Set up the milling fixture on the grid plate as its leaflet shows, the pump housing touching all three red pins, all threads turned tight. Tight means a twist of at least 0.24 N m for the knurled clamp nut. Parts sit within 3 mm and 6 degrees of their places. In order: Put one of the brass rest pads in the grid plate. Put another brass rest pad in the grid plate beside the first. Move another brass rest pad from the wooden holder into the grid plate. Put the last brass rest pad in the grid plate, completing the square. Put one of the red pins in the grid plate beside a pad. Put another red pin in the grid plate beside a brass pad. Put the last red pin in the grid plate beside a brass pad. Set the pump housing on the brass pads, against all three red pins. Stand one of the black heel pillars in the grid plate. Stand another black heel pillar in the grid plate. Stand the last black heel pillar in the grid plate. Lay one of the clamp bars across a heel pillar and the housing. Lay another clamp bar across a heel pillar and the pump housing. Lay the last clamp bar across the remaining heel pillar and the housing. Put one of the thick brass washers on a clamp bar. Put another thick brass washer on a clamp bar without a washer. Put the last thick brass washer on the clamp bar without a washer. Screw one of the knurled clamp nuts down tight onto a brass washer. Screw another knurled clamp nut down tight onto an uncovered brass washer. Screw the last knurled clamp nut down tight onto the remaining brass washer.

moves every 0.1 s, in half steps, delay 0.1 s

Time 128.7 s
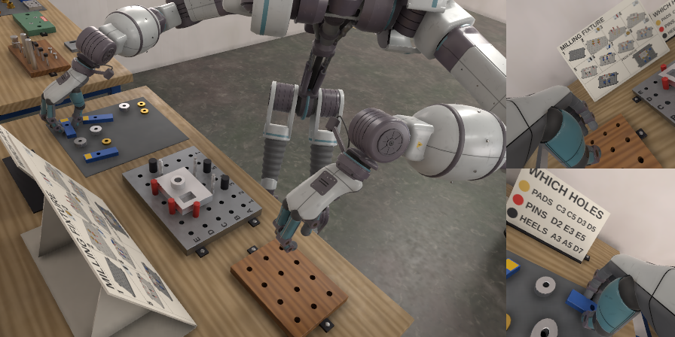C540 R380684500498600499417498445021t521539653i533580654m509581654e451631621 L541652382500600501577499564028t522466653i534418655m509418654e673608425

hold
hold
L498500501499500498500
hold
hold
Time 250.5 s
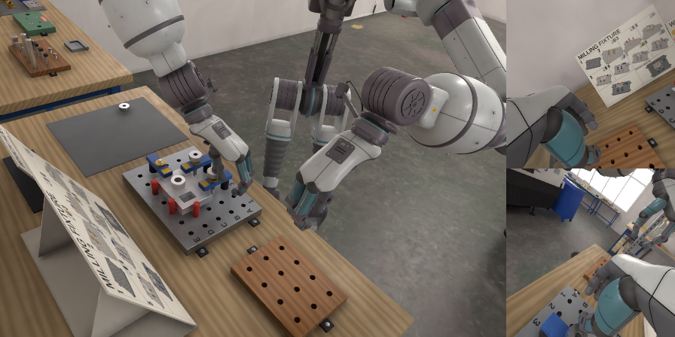C540 R503662430505600495581493442034t526535652i534590655m509590654e420521485 L543632380501600500573500568028t522466653i534418655m509418654e662609441

R465506528t493488501
R482504540t499486502
R498500541t503488502
R505500529t507492501
R505500511t509497501
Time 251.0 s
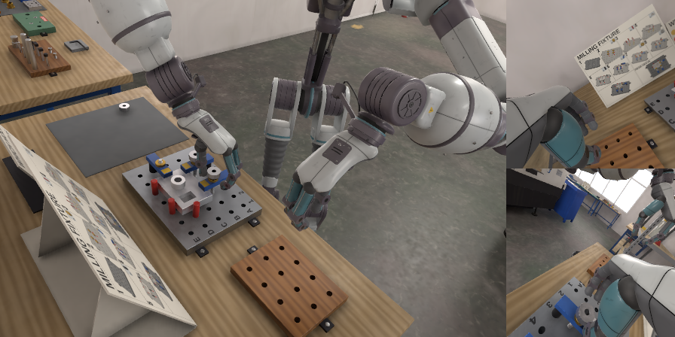C540 R496663437506600495582493443048t513521653i534590655m509590654e413523495 L542633380501600500574499568028t522466653i534418655m509418654e662610441

Rt509501501
Rt506504500
R501500502t505506500
R514500511t504507500
R530500516t503508500e520488473
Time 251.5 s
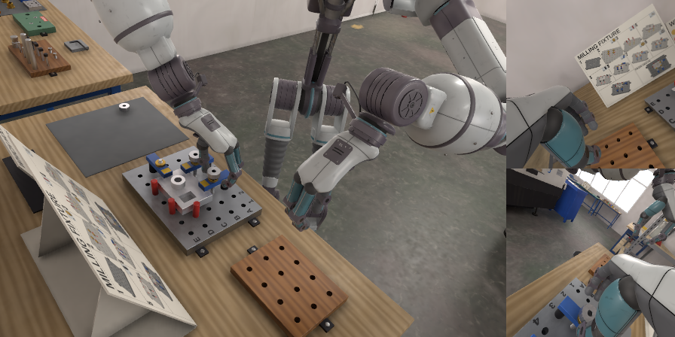C540 R496663437506600495582493443050t522519654i534590655m509590654e413523494 L542633380501600500574499568028t522466653i534418655m509418654e662610441

R541500507t502509499e530484457
R541500489t500509499e534488450
R531502472t498508499
R517500461t497505499
R495500458t496503499
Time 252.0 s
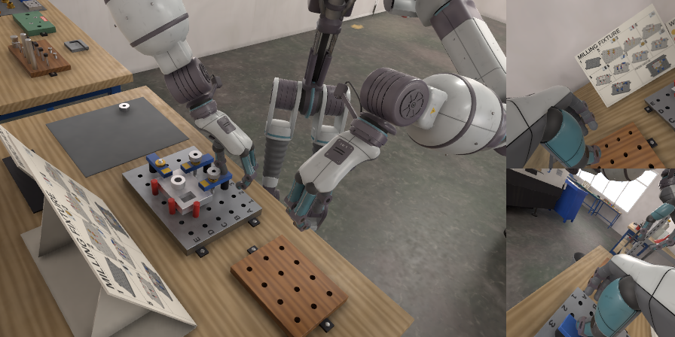C540 R506663436505600496582493442041t527528653i534590655m509590654e421519484 L543632380501600500573499568028t522466653i534418655m509418654e662610441

R477500462t494500500
R462502476t493496500
R454504491t493492501
R457504512t495489501
R466504530t497486502
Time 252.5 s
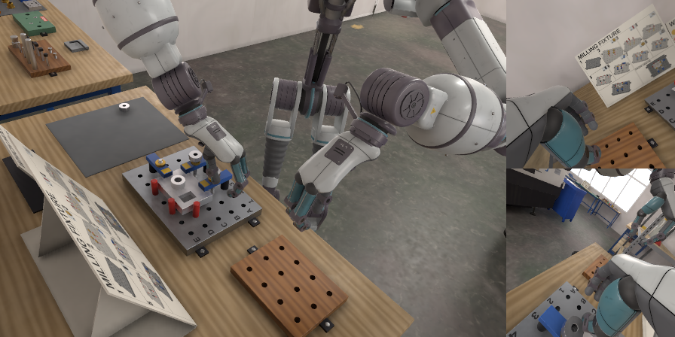C540 R499663429505600495582493443034t519535651i534590655m509590654e417523487 L542633380501600500573499568028t522466653i534418655m509418654e662610441

R483502542t501487502
R500502547t504491502
R519500540t506496501
R535500525t506500500
R541500507t505503500
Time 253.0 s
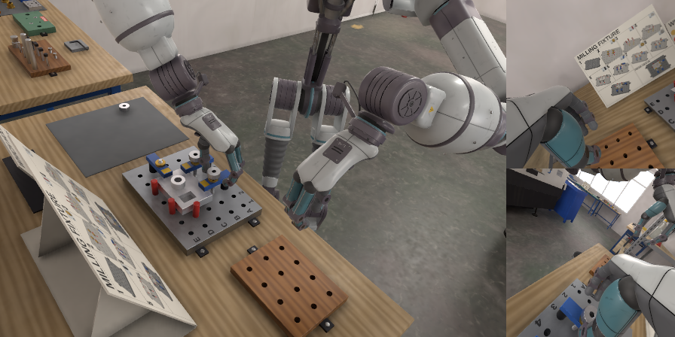C540 R498663439506600495582492443051t519519654i534590655m509590654e414523494 L542632381501600500574499568028t522466653i534418655m509418654e662610441

R540502487t503505500e534488450
R531500472t501507500
R515500462t498508499
R495500458t496508499
R477500458t492507499
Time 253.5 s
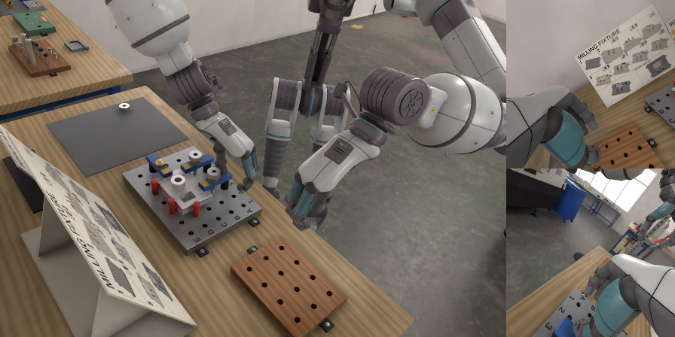C540 R506663434505600496581493442046t530523654i534590655m509590654e422519482 L542632380501600500574499568028t522466653i534418655m509418654e662610441

R462502467
R449506482t486498500
R452508510t488492501
R459506529t491487501
R481502543t497486501
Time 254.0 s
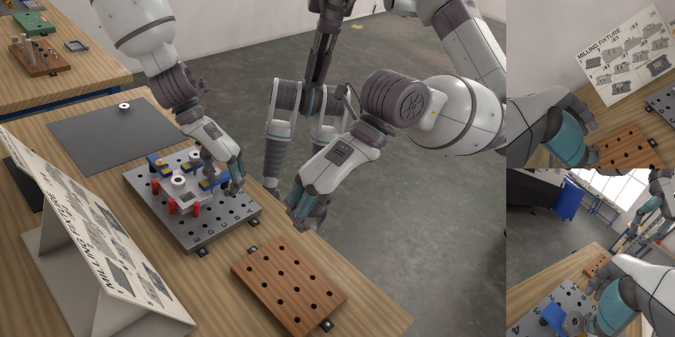C540 R497663430505600496582493443035t516535652i534590655m509590654e415524490 L542633380501600500573499568028t522466653i534418655m509418654e662610441

R500500547t501489501
R520500537t504494501
R536500523t506498501
R543502506t506502501
R540500487t506506500e535486449
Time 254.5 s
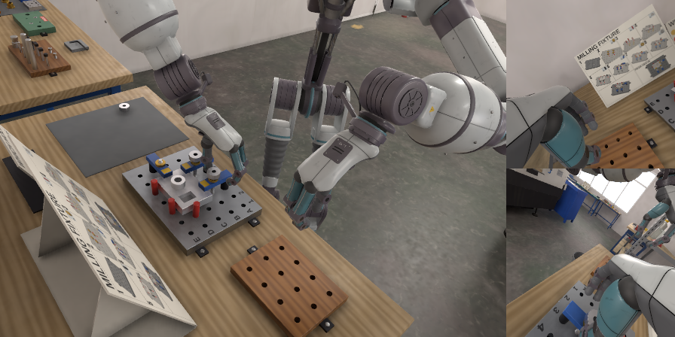C540 R500663440506600495582493443053t518516654i534590655m509590654e415521491 L542633381501600500574499568028t522466653i534418655m509418654e662610441

R531498472t503509500
R517498461t500511499
R496500455t496511499
R477502458t493508499
R462502467t489504499
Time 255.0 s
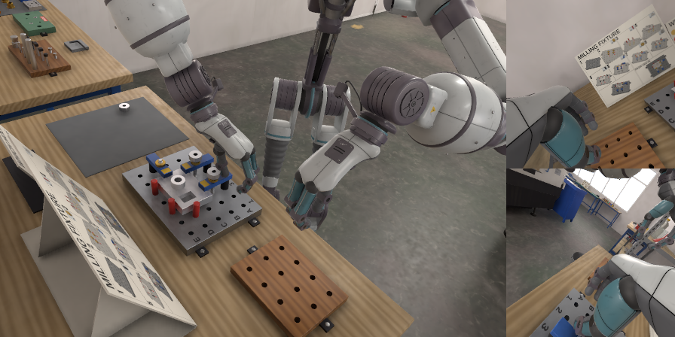C540 R505663432505600496581493442040t531530653i534590655m509590654e422520482 L543632381501600500573499568028t522466653i534418655m509418654e662610441

R451506486t488497500
R453506509t491492501
R463504529t494488501
R481500543t499487502
R497500544500494500500t503490501
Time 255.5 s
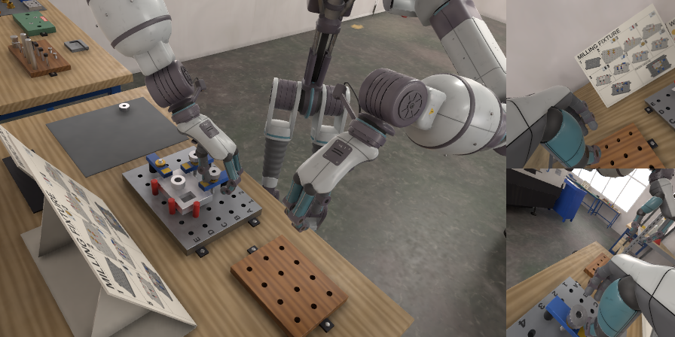C540 R495664432506600496582493443040t514530652i534590655m509590654e414525492 L542633380501600500574499568028t522466653i534418655m509418654e662610441

R500500531502468504500t506494501e472534538
R493500517503442507500t507498501e466562539
R484500508504426509500t505501500e472568525
R484502503503416505500t503504500e491560491
R492498497503408501500t501503500i500499500e510542457
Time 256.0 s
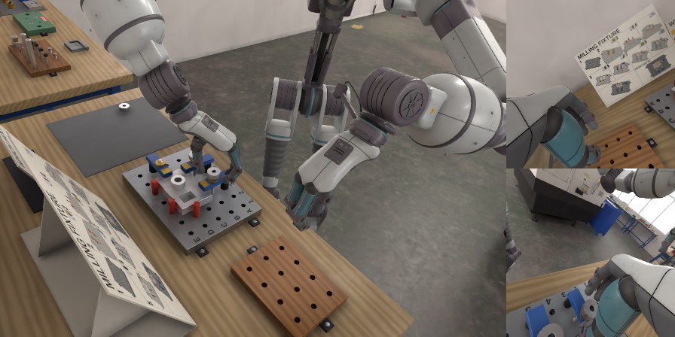C540 R494664439501600498599498484048t521522653i534590655m509590654e407534501 L542633380501600500573499568028t522466653i534418655m509418654e662610441

R499498498502432499500t500505500i500496500m500496500
R503498496503470501500t500505500i500495500m500495500
Rt500505500i500495500
Rt500505500i500495500m500495500
R496502502t500505500i500495500m500495500
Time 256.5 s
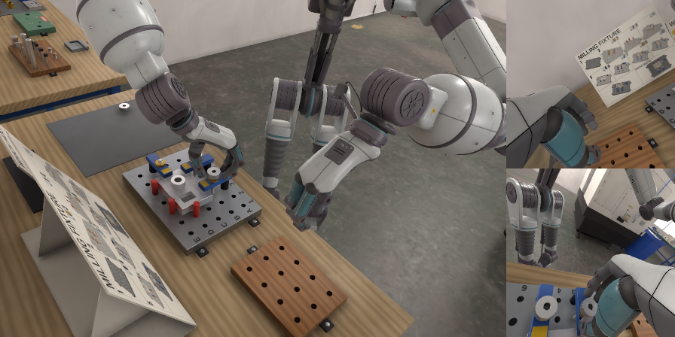C540 R493663439502600500597498522036t521529653i534584655m509586654e409540494 L542632380501600500573499568028t522466653i534418655m509418654e662609441

Rt500505500i500495500m500495500
Rt500505500i500495500m500495500
Rt500505500i500499500m501500500
Rt500503499i499498499m500499499
Rt501514496i498493498m500493497
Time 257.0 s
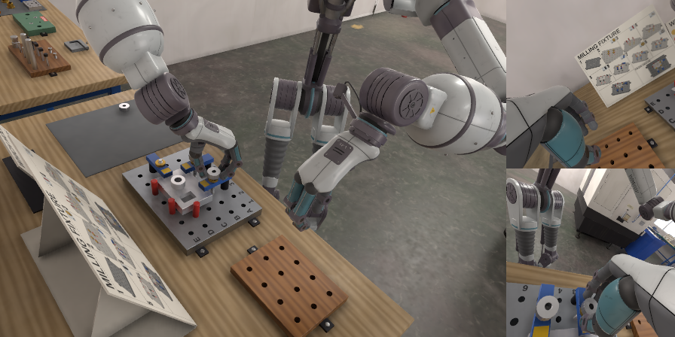C540 R493663439502600500597498522027t522533654i534580655m509582655e409540494 L542633380501600500574499568028t522466653i534418655m509418654e662610441

Rt502525492i498486496m499487495
Rt503530489i498484495m499485494
Ri498484495
Rt503530490i497484495m499485494
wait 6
R500500500500514500500
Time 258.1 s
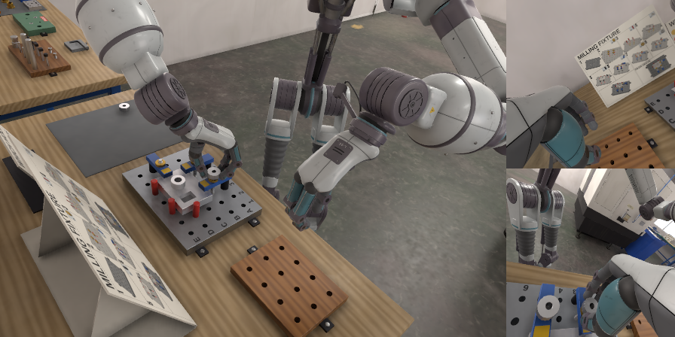C540 R493663439502600500597498522023t521536653i534579655m508580654e409540494 L542632380501600500574499568028t522466653i534418655m509418654e662610441

R500500500500532500500
R500500500500544500500
R500500500499548498500
R500500500497548499500e493478528
R501500497498548501500
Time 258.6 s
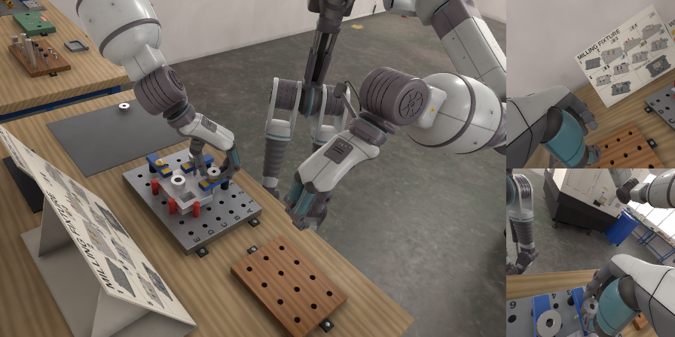C540 R493663439502600500600498494023t519536653i534578654m508580654e406539500 L542632380501600500574499568028t522466653i534418655m509418654e662610441

R501500497500548500500t508530490m500484494
R502500499500548500500
R502500499500548500500
R501500497500548500500t511531489m499483493
R501500497498548501500e574412424
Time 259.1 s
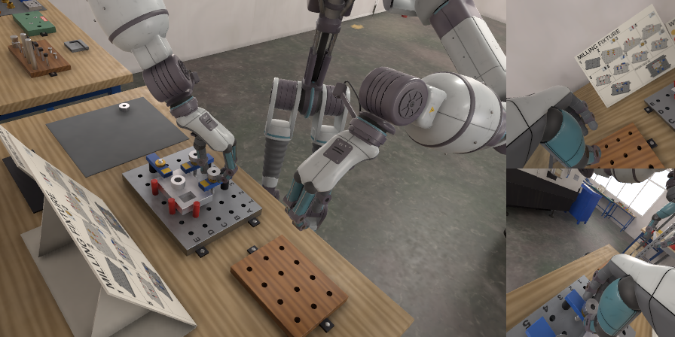C540 R494663440502600499586498449023t515535653i534576654m509582655e411525498 L542632381501600500574499568028t522466653i534418655m509418654e662609442

R500500496499550503500e578424422
R497500495501550502500
R495500494501548502500t510531489i498490496m499481492
R495500494499548503500
R496500495499550503500
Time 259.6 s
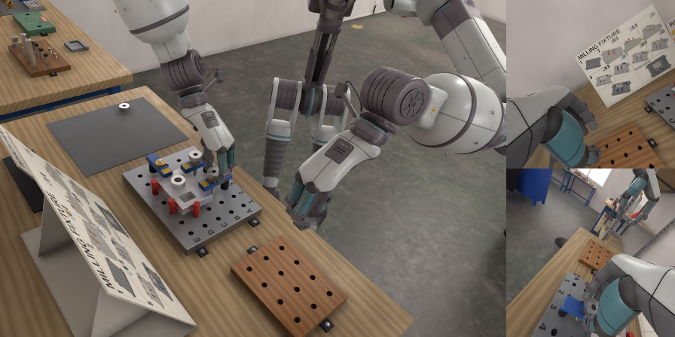C540 R494663440502600499557498418022t517536653i534576654m509582655e427509481 L542632380501600500573499568028t522466653i534418655m509418654e662610441

R498502496499536503500t512531489i497487495
R496502497499516503500
Rt506529490i497489496m498480492
hold
Rt505526491i498491497m498482493
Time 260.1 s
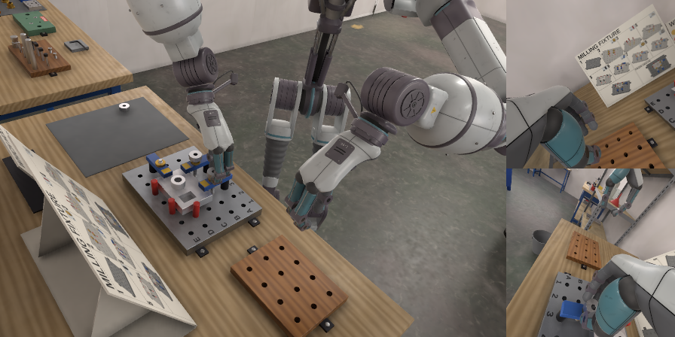C540 R495663440501600498540498408021t523537653i534574653m510583655e434507474 L543632380501600500573499568028t522466653i534418655m509418654e662610441

Rt502512497i499496499m499492497
Rt500499500i500499500m501500500
Ri500501500
Rt500499500m501500500
R495502498i499500499m500500499
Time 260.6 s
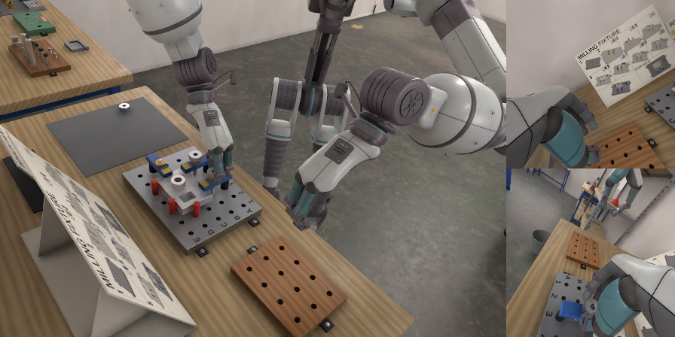C540 R494663440501600498539498408025t523535653i535577654m510584655e435507474 L542632380501600500574499568028t522466653i534418655m509418654e662610441

Rt500499499i499500499m499502499
Rt499495499i499505499m499505499
Rt498491500i499511500m499508500
Rt498491500i499513500m500505500
Rt499495501i499508501m500501500
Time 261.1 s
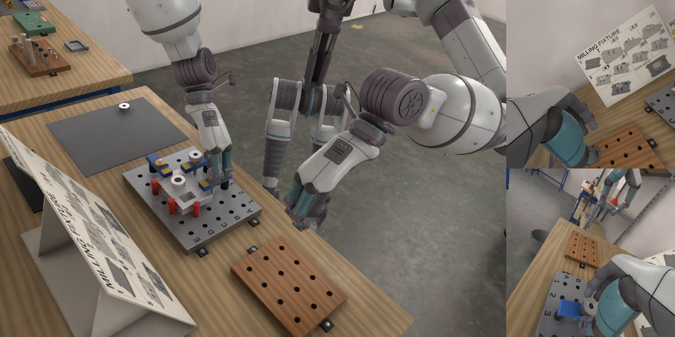C540 R493663439500600498539498408040t522528653i534586654m509591655e435507474 L542633380501600500574499568028t522466653i534418655m509418654e662610441

Rt500499501i500502501
hold
Rt500501500i500498500
hold
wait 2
R502500499499462498500
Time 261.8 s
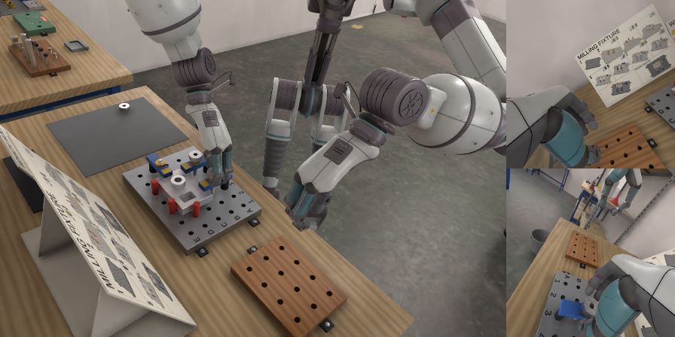C540 R494663439500600498539498408044t522526653i534590655m509590654e435507474 L542633380501600500574499568028t522466653i534418655m509418654e662610441

R502500499501424497500e423530575
R494500501502418499500
R492500502500430500500
R494502501500440500500e401602599
R496500497500440500500e418612584
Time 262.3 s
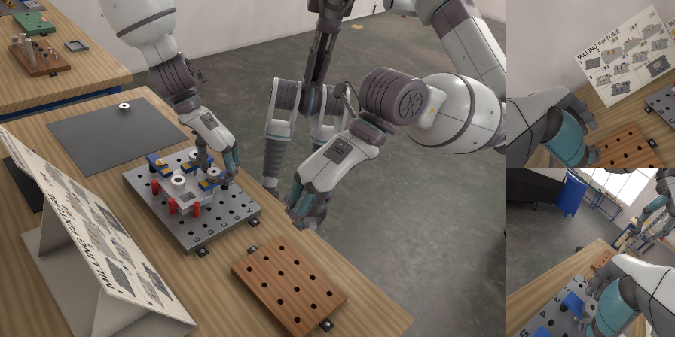C540 R494664440501600498584498445044t522526653i534590655m509590654e418516490 L542633380501600500574499568028t522466653i534418655m509418654e662609441

R498498496502428499500e444612554
R498498496502416499500
R497498495502408499500e502558468
R498500496502402499500m500499500
R503500496502426499500t500504500i500496500m500496500
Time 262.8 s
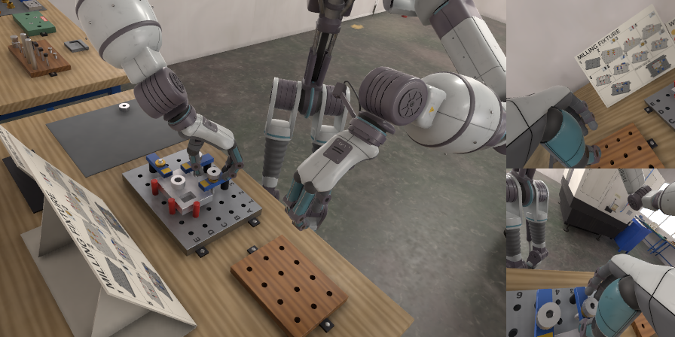C540 R493663439501600499599499516044t522526653i534590655m509590654e407540498 L542633381501600500574499568028t522466653i534418655m509418654e662609441

R503498496502466499500t500505500i500495500m500495500
R502498499i500495500m500495500
Rt500504500i500495500m500495500e505494493
Rt499504500i500495500m500495500
Rt499504500i500495500m500495500
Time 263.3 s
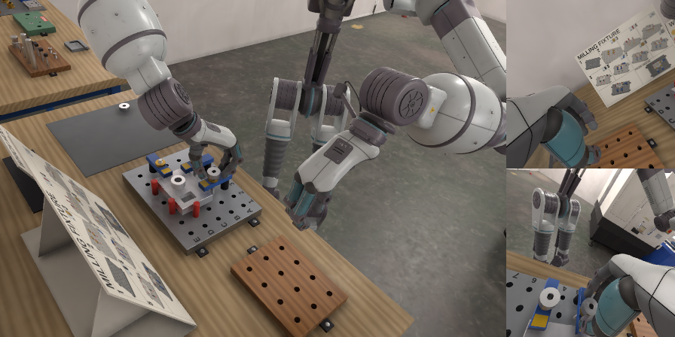C540 R493663439502600500592498540031t522531653i534583655m509583654e411541489 L542632381501600500574499568028t522466653i534418655m509418654e662609441

Rt500504500i500495500m499500500
Rt500501500i500499500m500499500
Rt501513496i499494498m499493497
Rt502524492i498488496m499488495
Rt502525492i498487496m499488495
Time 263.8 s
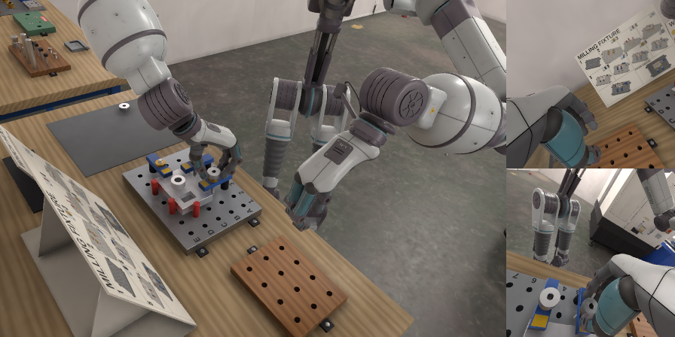C540 R493663439502600500592498540026t522534653i534580655m509581655e411541489 L542633380501600500574499568028t522466653i534418655m509418654e662609441

Rt501520495i498489497m500490497
hold
Rt501520494
R500500500
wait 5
R500500500500512500500
R500500500500530500500
